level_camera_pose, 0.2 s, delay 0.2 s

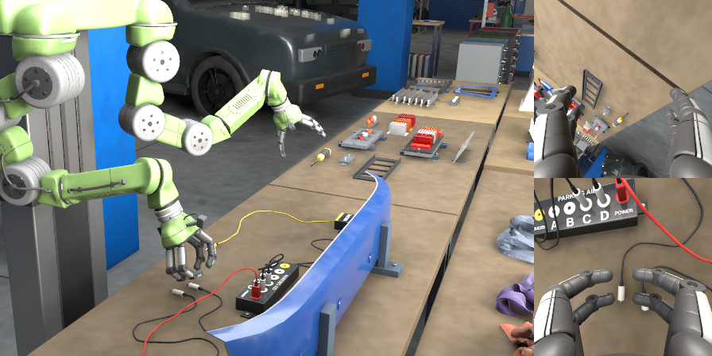R -137 654 1296, 43 90 -6, -45 15 -88, 24, tips 18 -20 130, 18 20 131, -18 20 131, -18 -20 131. L 129 528 2031, 46 82 34, -87 49 0, 126, tips 18 74 147, 18 -74 147, -18 -74 147, -18 74 147. Base. Camera 705, 1 31 95, 100 -2 0
R466664574543590494455515412024t500500500i500500500m500500500r500500500 L532632758546582534413549500126t500500500i500500500m500500500r500500500 B500500500

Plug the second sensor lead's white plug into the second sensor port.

R470669574519598497451507413023i500500499
